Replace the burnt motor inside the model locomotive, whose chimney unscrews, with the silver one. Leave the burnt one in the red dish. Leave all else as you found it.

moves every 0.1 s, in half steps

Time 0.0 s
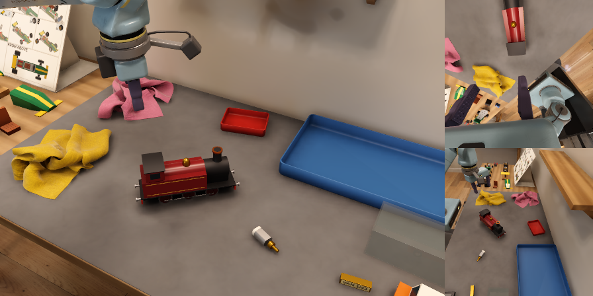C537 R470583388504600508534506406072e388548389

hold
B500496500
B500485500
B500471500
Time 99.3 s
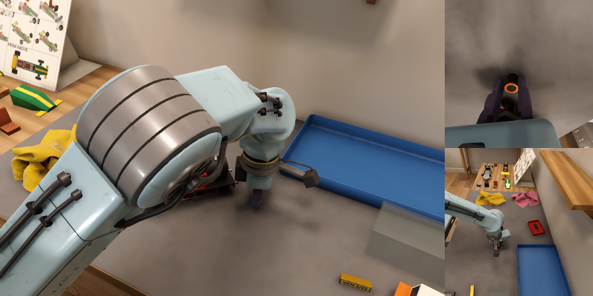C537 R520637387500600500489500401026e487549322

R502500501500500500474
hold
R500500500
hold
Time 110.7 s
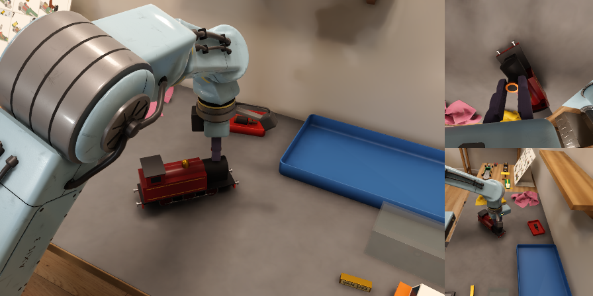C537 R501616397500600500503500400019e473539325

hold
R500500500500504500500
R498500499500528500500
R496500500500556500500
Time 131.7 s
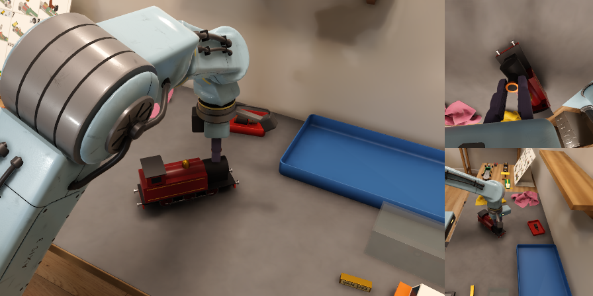C537 R500617397499600500502500400018e473539325

R496502500500554500500
R495502502500578500500
R494502504500598500500e482492512
R494502504498606499500
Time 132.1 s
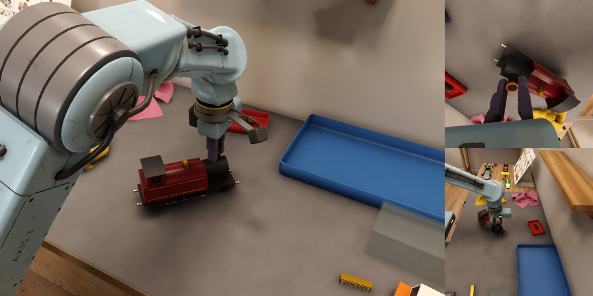C537 R499617398499600500448500414018e470538327

R496502505498606499500
R495502507500604500500
R497502507500606500500
R499502508498606499500
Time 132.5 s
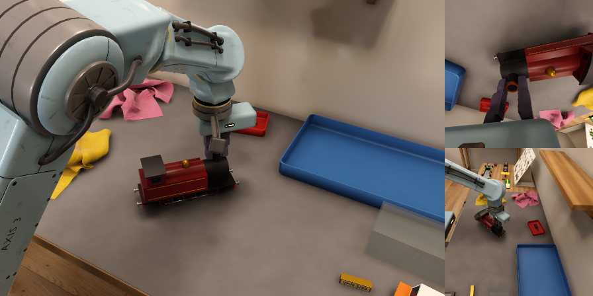C537 R498617399499600501405500468018e465536331

R499502508498606499500
R501500509500606500500
R503500508500608500500e489502517
R503500508498606499500
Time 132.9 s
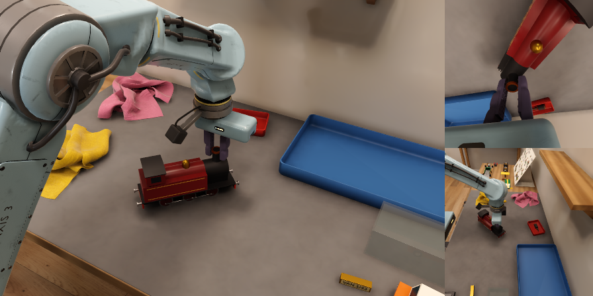C537 R499617401499600500411499546018e461536335

R506500507498606499500
R507500505500608500500
R507500503500604500500
R507500503500606500500
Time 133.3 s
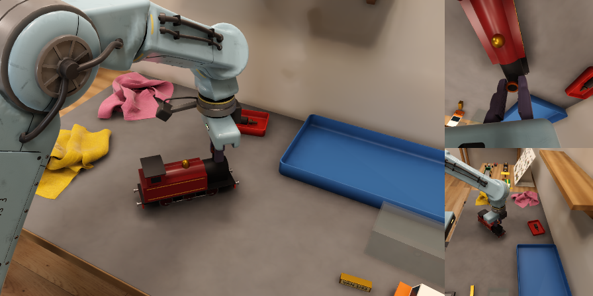C537 R500617402499600500481499598018e458536339

R508500501498606499500
R508500497498604499500
R508500497500604500500
R506500496500590500500e493502508
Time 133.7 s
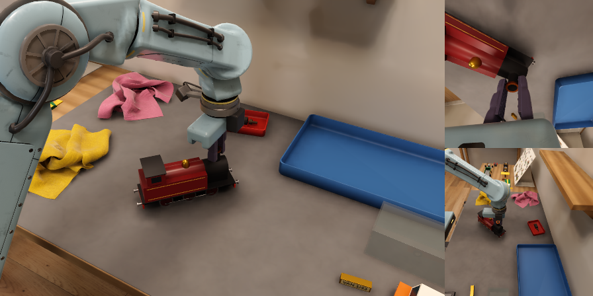C537 R502617402500600500557500582018e454536342

R503500497500570500500
R503500499500538500500
hold
R500500500
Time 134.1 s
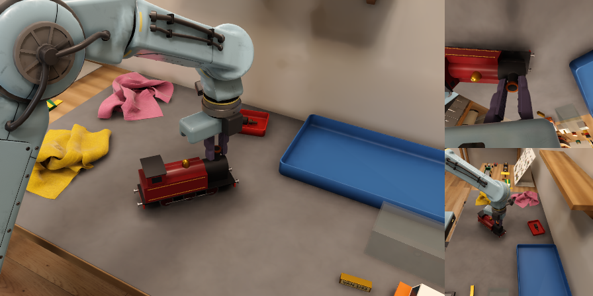C537 R502617402500600500580500560018e453537343

hold
R501500498500502500500
R501500498500516500500
R501500498500530500500
R501500498500534500500
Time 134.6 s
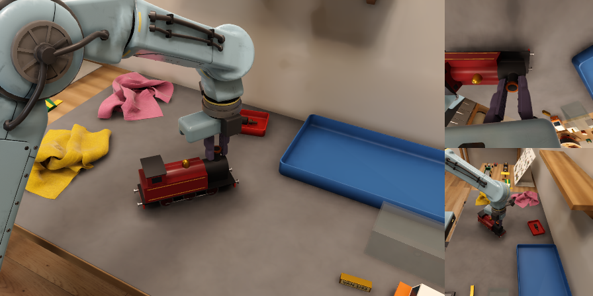C537 R503617401500600501587500550018e453537343

R501500498500536500500
R501500496500536500500
R501500496500536500500
R501500496499538502500
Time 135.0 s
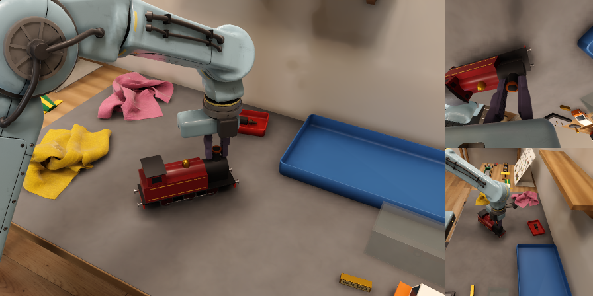C537 R503617401500600500597500524018e451536344

R501500498499536502500
R499500497500536500500
R499500497500534500500
R499500502500486500500
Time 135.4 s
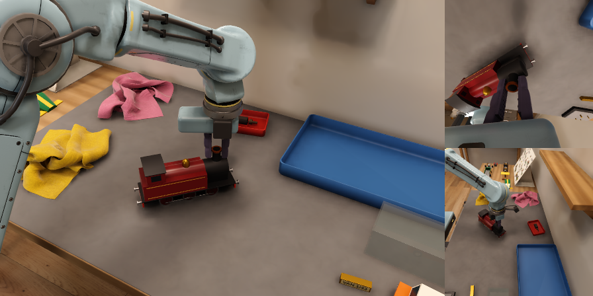C537 R503617400500600500600500497018e450536345

R501500503
hold
hold
hold
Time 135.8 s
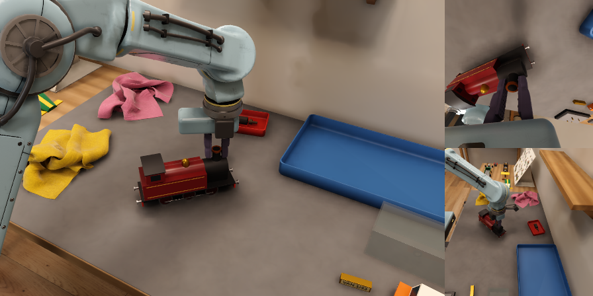C537 R503617401500600500600500510018e450537345

R501500498500508500500
R501500498500514500500
R500502500500518500500
R500502500500518500500
